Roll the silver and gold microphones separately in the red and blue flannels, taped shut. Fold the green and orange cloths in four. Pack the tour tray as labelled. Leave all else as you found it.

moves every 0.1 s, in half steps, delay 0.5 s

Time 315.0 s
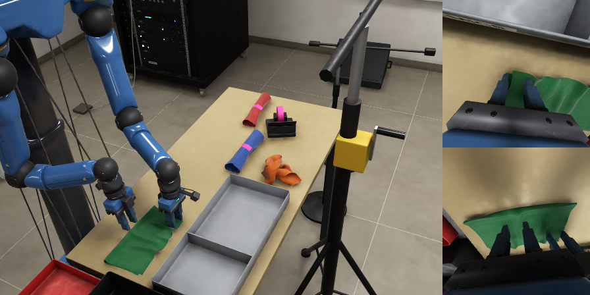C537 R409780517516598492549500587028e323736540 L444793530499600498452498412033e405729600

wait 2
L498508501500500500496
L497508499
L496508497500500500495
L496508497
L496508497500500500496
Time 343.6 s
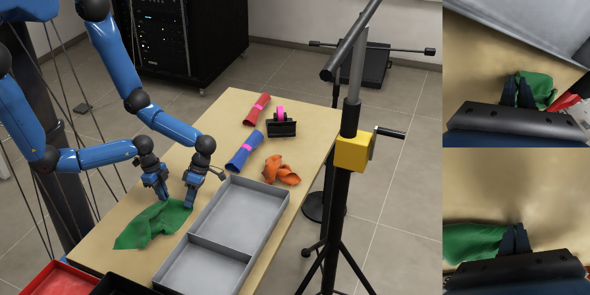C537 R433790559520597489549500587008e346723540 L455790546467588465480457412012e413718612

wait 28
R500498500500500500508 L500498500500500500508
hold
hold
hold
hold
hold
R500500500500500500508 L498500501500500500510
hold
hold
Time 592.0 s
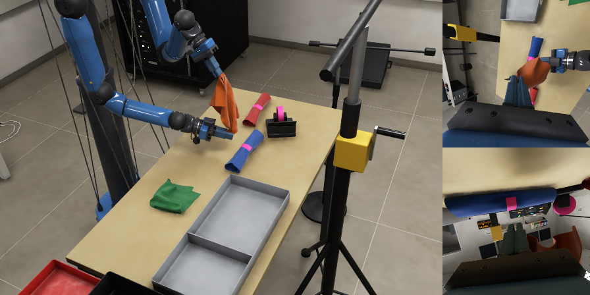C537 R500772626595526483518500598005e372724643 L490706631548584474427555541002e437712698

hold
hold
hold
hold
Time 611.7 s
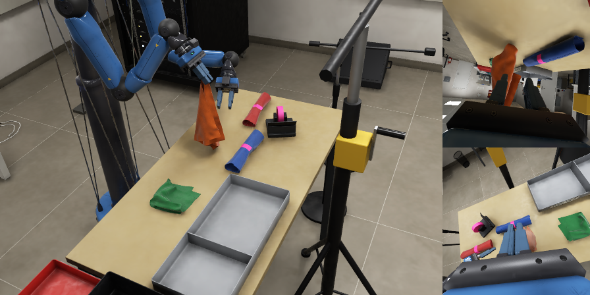C537 R481705618556577469441511420005e395719641 L492758658480552417597500477036e429723734

R488494524494494501500 L506496499498522501500
R488494524494494501500 L504496496498524501500
R488496526492492502500 L504496494499524503500
R488496526492492502500 L505498493499524503500
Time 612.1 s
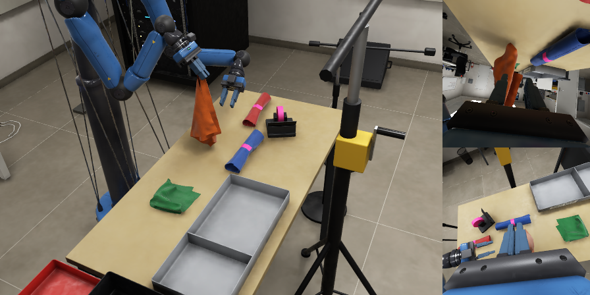C537 R478703624558575468446505416005e392720643 L495757660464551422591500458036e440721731

R487494527492492502500 L505498493498526501500
R487496527493492504500 L505496493498526501500
R487496527495492503500 L506496490499526503500
R488496526494492501500 L506496490499526503500
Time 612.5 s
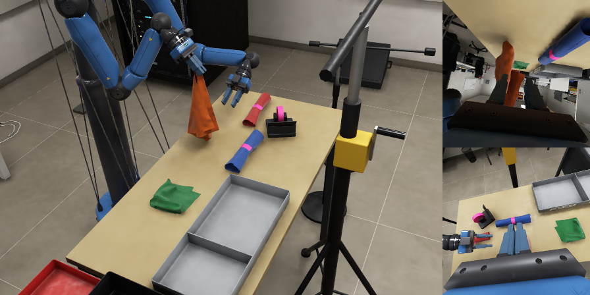C537 R475701629559574467451500413005e390721645 L496756660449549429581500442036e451717727

R489496523492492502500 L504496491498524501500
R489496523494492501500 L505498493498522501500
R490496521494494501500 L505500493498520501500
R491498518495496503500 L504498494500516500500
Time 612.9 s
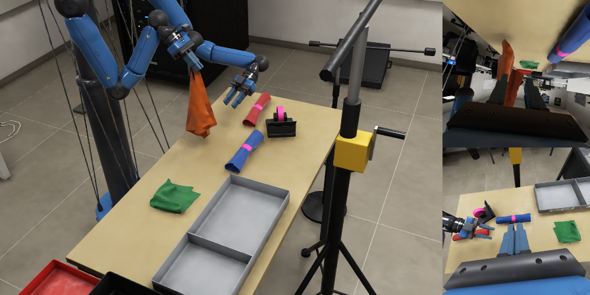C537 R472700634560573466456495410005e388721647 L498756658437547438570500429036e463710721

R494500514496496502500 L500498496501510502500
R495498512 L498498496500506500500e541438475
R496498506 Le524464486
hold
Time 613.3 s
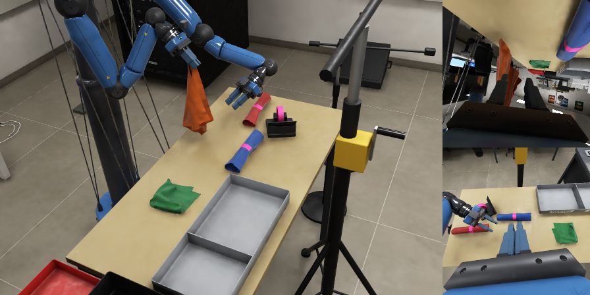C537 R470700640561572466462489408005e387721649 L499755656426545451555500417036e475699714

hold
hold
hold
hold
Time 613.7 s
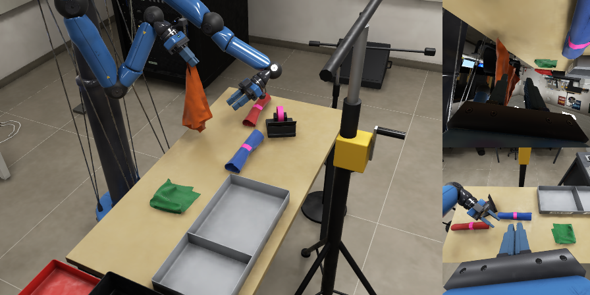C537 R468700644562571466465486407005e386721650 L499755655420544458546500411036e486685707

hold
hold
hold
hold
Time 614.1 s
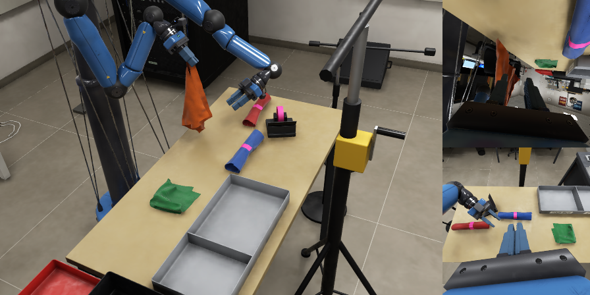C537 R468699644562571466465486407005e386721650 L499755655420544459545500411036e486683707

hold
hold
hold
hold
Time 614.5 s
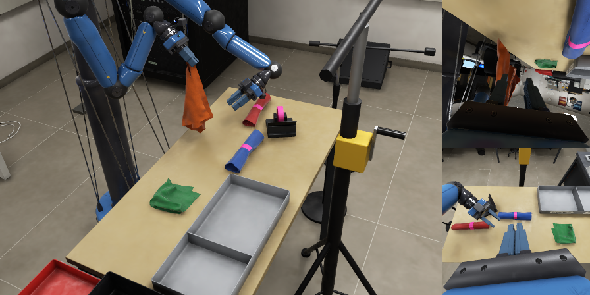C537 R468699644562571466465486407005e386721650 L499755655420544459546500411036e486684707

hold
hold
hold
hold
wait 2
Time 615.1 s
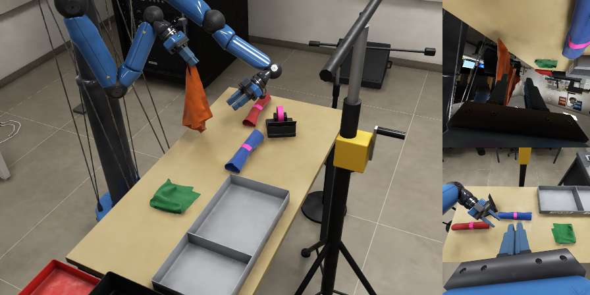C537 R468699644562571466465486407005e386721650 L499755655420544459546500411036e486684707

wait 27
L489502496499502503497e491510500
L479504490500502504496e483522497
L471506488498502505500e482520496
L466506486496504506500e483514493
L465508484496504506500e491498487
L465508484498504505496e487506488
L468508485497502504500e479522495
L469508487497502504500e480522496
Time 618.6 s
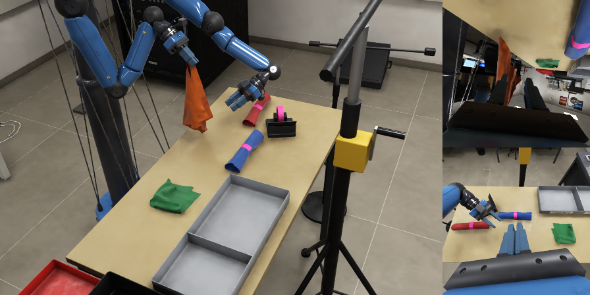C537 R468699644562571466465486407005e386722650 L497756654419543460545501411032e484686706

L474508488e481520498
L477508489499500503497e479522499
L477506489499500503500
L476508492499502503500
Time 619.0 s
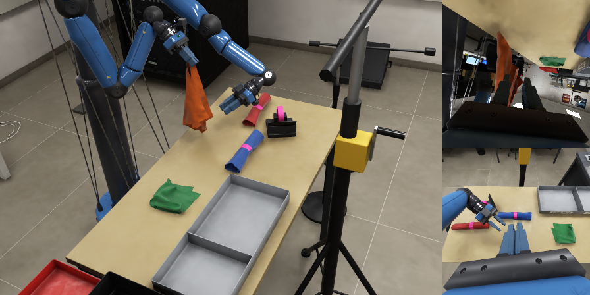C537 R468699644562571466465486407005e386721650 L490757650416538461542501409028e482688704

L479508493
L482506491498500501497
L486506494
L489504496500500500500
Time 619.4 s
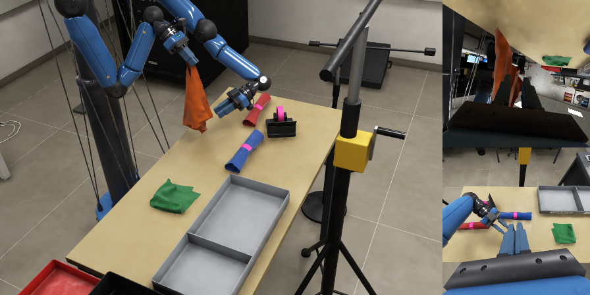C537 R468699644562571466465486407005e386721650 L484759648415536462541500409025e477693704

hold
hold
hold
hold
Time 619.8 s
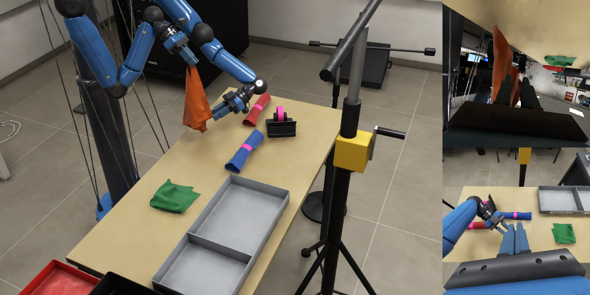C537 R468699644562571466465486407005e386721650 L479761646414535462540500409022e473696703

hold
hold
hold
hold
hold
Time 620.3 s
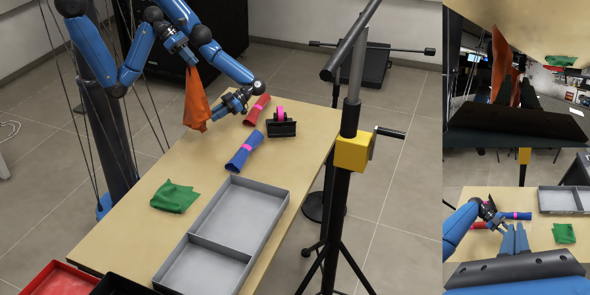C537 R468699644562571466465486407005e386721650 L477762645414534462540500409022e472697704

hold
L500500500500500500492
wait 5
L499498498500500500486
hold
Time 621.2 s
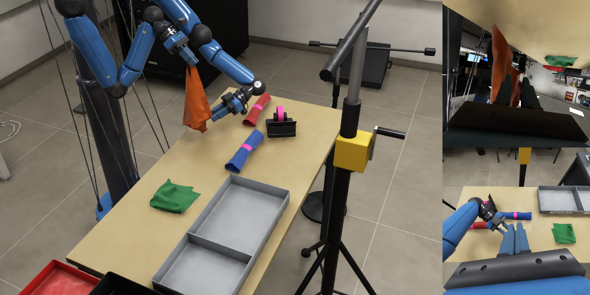C537 R468699644562571466465486407005e386721650 L477762645414534462540500409022e472697703

L498500501
hold
hold
hold
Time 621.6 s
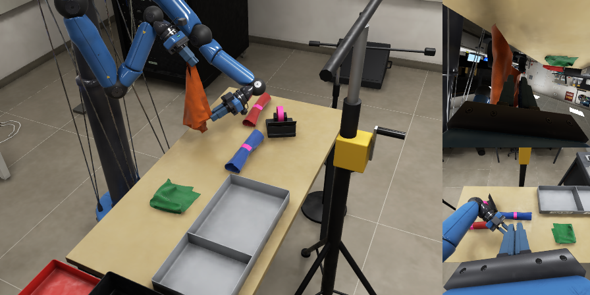C537 R468699644562571466465486407005e386721650 L478762645414534462540500409008e472697704

hold
L499500498
hold
hold
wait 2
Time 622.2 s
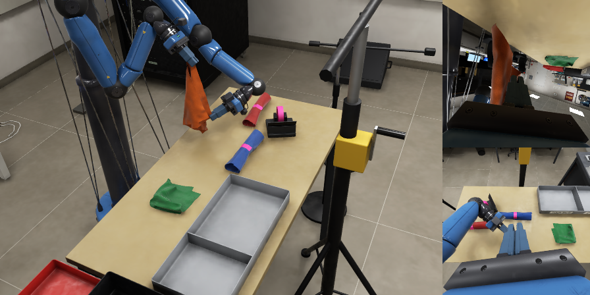C537 R468699644562571466465486407005e386721650 L477762645414534462540500409002e472698704

R499502494501504497500 L504496503503498496500
R500504487503510496500 L508494507503494492500
R500504482505514497500 L510492511504492489500
R501504479507516496500 L511486512505492488500
R503508474506520495500 L513484512507490487500
R503510470506522495500 L515484512508490485500
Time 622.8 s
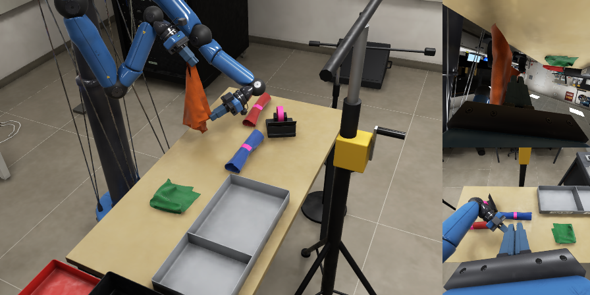C537 R468699644562571466465486407005e386721650 L477762645414534462540500409002e472697703

R503508470508524494500 L517484512507488483500
R503508470510524493500 L519482511507488483500
R502510468510524493500 L517480512507488483500
R500510469509524496500 L516480510509488482500
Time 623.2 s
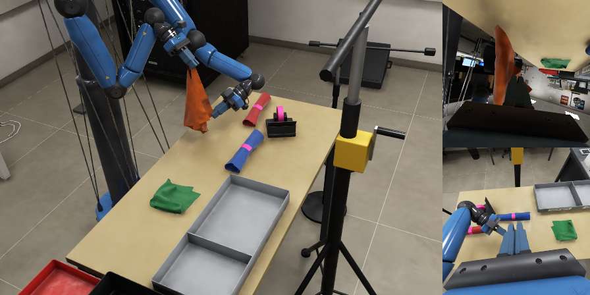C537 R468700640560571463456490411005e385722649 L480760647419543459545500411002e463706710

R501510470509524496500 L515480508507488483500
R502510472508524494500 L514480506507488483500
R502512472508524494500 L515480504508486485500
R503512474508522494500 L513478503508486485500
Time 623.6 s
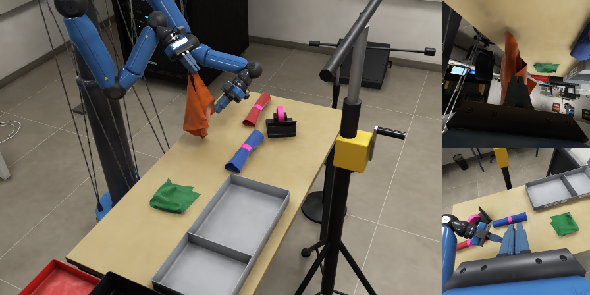C537 R469703633556571457440498420005e385722648 L484756649429555455553499415002e457712716

R502512472509524496500 L513476503507488483500
R500512473511524495500 L513476504509488482500
R500512473510524493500 L515474504509486482500
R503514474510526493500 L514472502509486482500
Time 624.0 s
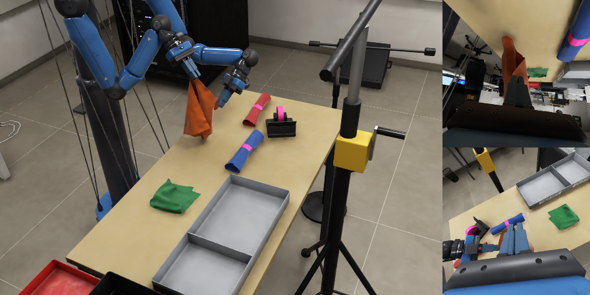C537 R469705627551572452428505431005e386722647 L487752651440565453560496420002e452715719

R502514472510526493500 L513472503508488480500
R501514475510526493500 L513472503508488480500
R501514475510526493500 L513472503509486482500
R501514475511526495500 L514472502511486481500
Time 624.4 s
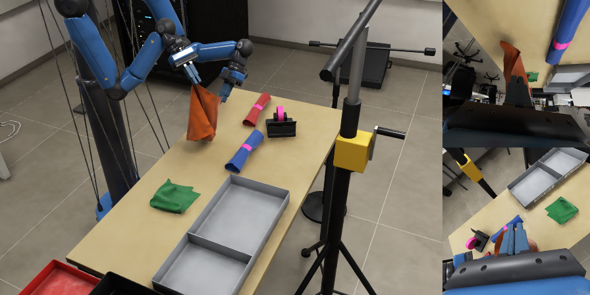C537 R470708620544573448416514448005e387721646 L490746652457576452568493427002e448717720

R501514475509526496500 L513472500509488482500
R502514477508526494500 L512474501509488482500
R503512479508524494500 L512476501509488482500
R501510479508522494500 L511476499507490483500
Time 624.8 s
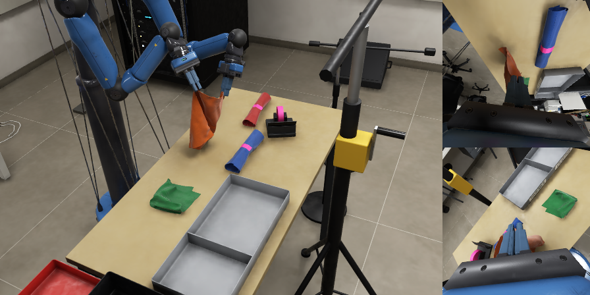C537 R470711614538575446408523467005e389721644 L493740653473585454573487433002e446718721

R499512480509522496500 L511478499507490483500
R500512482509522496500 L508478498507488483500
R502510481508522494500 L508478498507488483500
R502510481510524493500 L510478497509488482500
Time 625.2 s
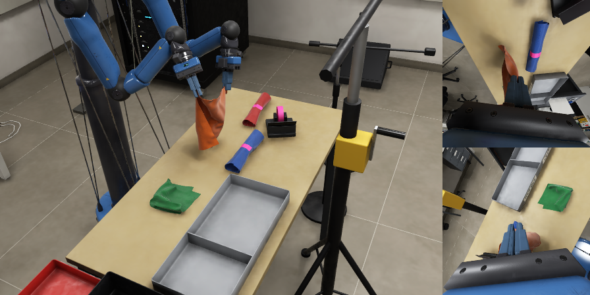C537 R471714609531577444405528485005e391720643 L496735653488590458577481439002e444718719

R502512481510524493500 L510478497509488482500
R502512481508522494500 L508478498507488483500
R501510484509522496500 L507480496507488483500
R502508486509522496500 L507482496507490483500
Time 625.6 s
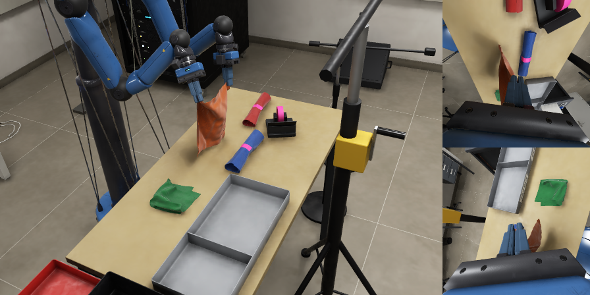C537 R471718604524580445406533507005e394719642 L499729653506593464579474445002e443717717

R500508487506518495500 L506484499506490486500
R501508488506516495500 L504486498505490488500
R501506493505514497500 L504488498504494491500
R500502496504510498500 L504492498504496494500
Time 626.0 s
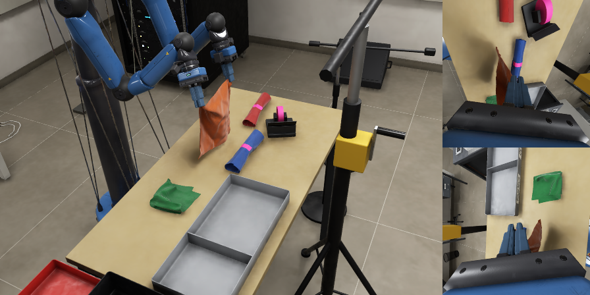C537 R471720600518583447410536526005e396718640 L501724652521593471580466451002e442717715

hold
R499500498 L500498500
hold
hold
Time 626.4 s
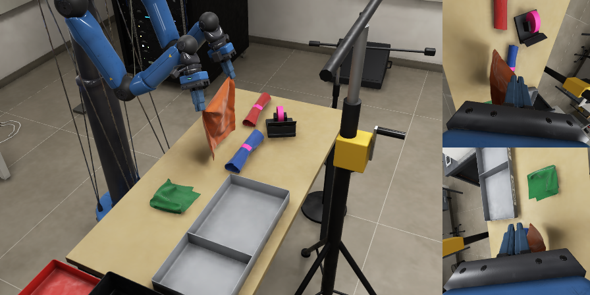C537 R472722597514585450417538541005e399717638 L502721652534591478580460455002e441717712

hold
hold
hold
hold
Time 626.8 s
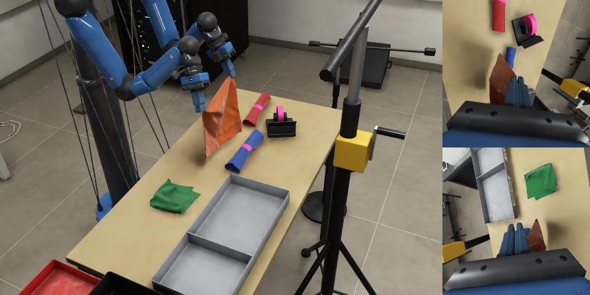C537 R472723596512586450419538545005e400717637 L503720652537591480579458456002e441716711

hold
hold
hold
hold
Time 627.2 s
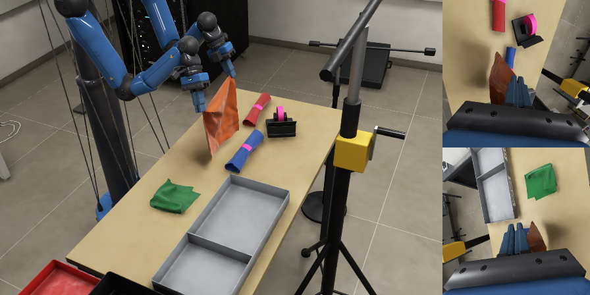C537 R472723596512586450419538545005e400717637 L503720652536591480579458456002e441716711

hold
hold
hold
hold
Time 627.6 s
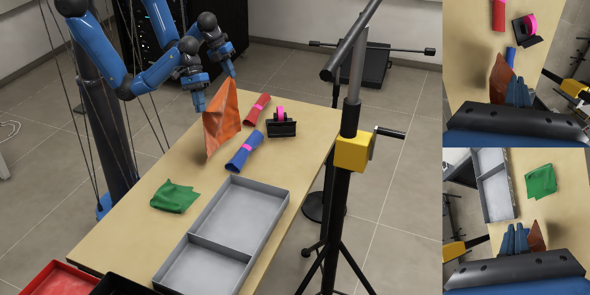C537 R472723596512586450419538545005e400717637 L503720652536591480579458456002e441716711

hold
hold
hold
hold
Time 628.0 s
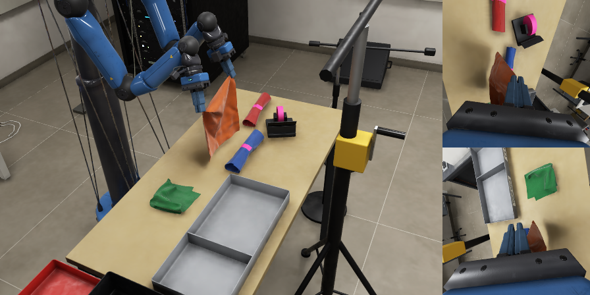C537 R472723596512586450419538545005e400717637 L503720652536591480579458456002e441716711

hold
hold
hold
hold
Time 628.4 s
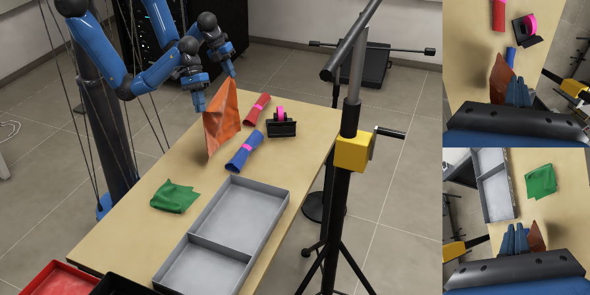C537 R472723596512586450419538545005e400717637 L503720652536591480579458456002e441716711

hold
R498506501502500499500 L498504501
R496514500504498496500 L497508504
R493520499506498495500 L496510504
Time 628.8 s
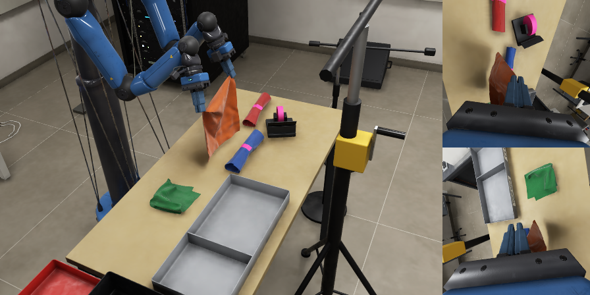C537 R472723596512586450419538545005e400717637 L503720652536591480579458456002e441716711

R491524500507498496500 L494512505501500502500
R489526501507496496500 L490516507
R488528504506496495500 L490518507501498502500
R487528506507496496500 L488518508501498502500
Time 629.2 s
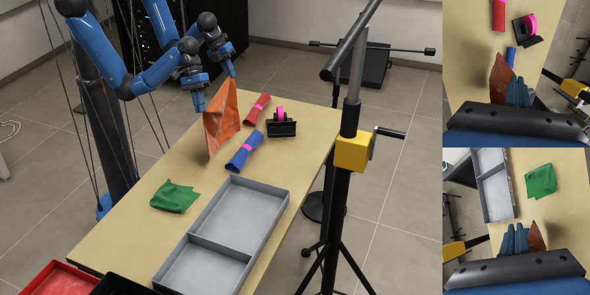C537 R472723596512586450419538545005e399717637 L503720652536591480579458456002e441717711

R485526505506498499500 L487520509502500504500
R481524507506498499500 L484520508502500504500
R480524510506498499500 L480520510502500504500
R475524513506498499500 L476522514502500504500
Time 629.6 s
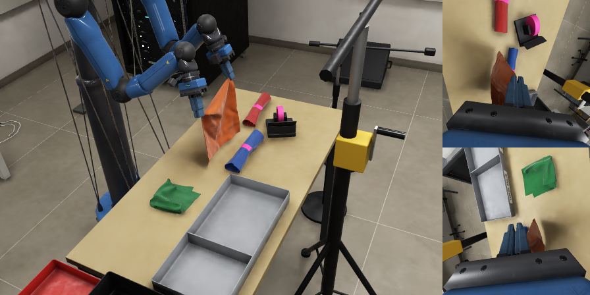C537 R470729596516588456419538545005e394719637 L501723653536591480580459456002e439718713

R471522517507498501500 L471522517503500505500
R469522518507498501500 L467524519503500505500
R467522519507498501500 L467524519503500505500
R466524517505498502500 L467526519504500504500
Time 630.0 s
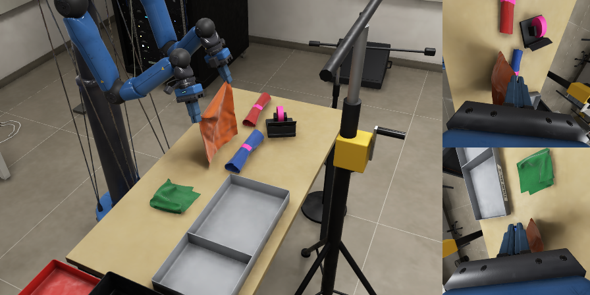C537 R467735597519590461419537545005e388721638 L498727654534592481581462456002e437719716

R469524518504498500500 L467526519504500504500
R471524517504500500500 L469526518503500505500
R471526514505500502500 L469526518503500505500
R472526516505498502500 L471526517503500505500
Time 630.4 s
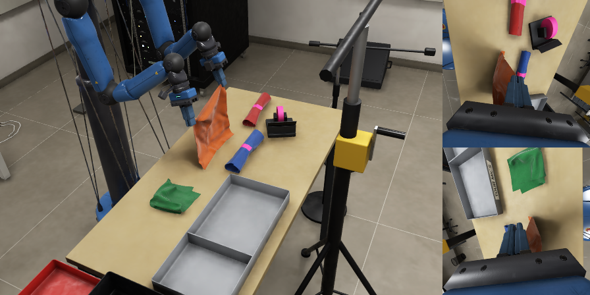C537 R462739600520592465418535546005e380722640 L493732657531594483582465455002e432721720

R472526516504498500500 L471528517503500505500
R472526516504498500500 L471528517503500505500
R470526515504500500500 L470526515503500505500
R470526515504500500500 L468528516503500505500
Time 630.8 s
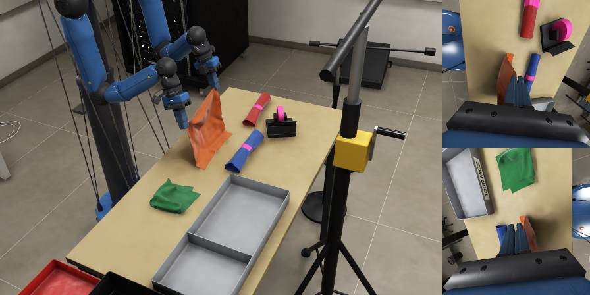C537 R454746605520593469417533546005e372724642 L485739662527595486583470454002e427722726

R471524514505498502500 L469528518503500505500
R472524516 L471526517503500505500
R472524516503500501500 L472526516503500505500
R472524516504500500500 L471528517503500505500
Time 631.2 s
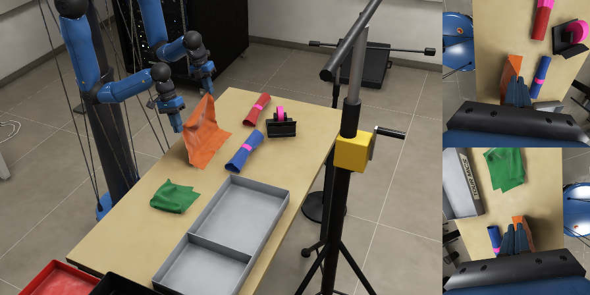C537 R448752608520594473417530546005e364724644 L478745666523596488584474453002e423723731

R471526517505500502500 L469528518503500505500
R468528516505500502500 L467528519503500505500
R468526516505498502500 L467528519503500505500
R469526518 L467528519504500507500
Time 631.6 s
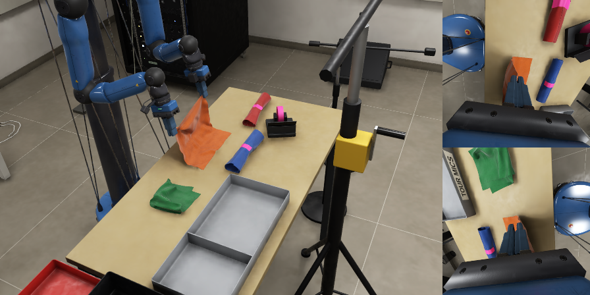C537 R441757612519595477416528546005e356723647 L471751669519598490585478452002e419724737

R471524517503500501500 L469528518504500507500
R474522515505500502500 L471526517503500505500
R475520513 L473522513502500504500
R480516510 L479516511502500504500
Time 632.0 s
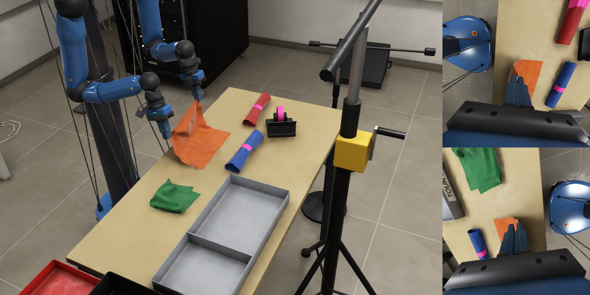C537 R435762615519596479416526547005e348722649 L466757673516598491586482452002e415724743

R486510507503498501500 L484512508502500504500
R493506504
R498502501500500500500
hold
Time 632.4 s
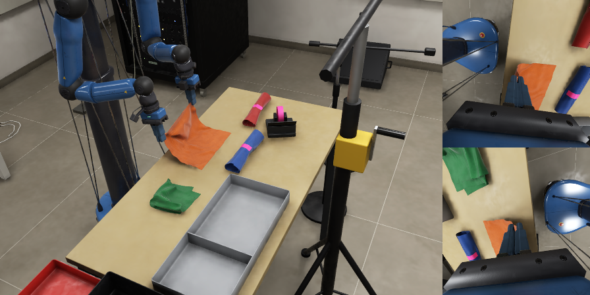C537 R428769619518597483415524548005e341720651 L458764677511599494587487452002e412723748

L501500502
hold
hold
hold
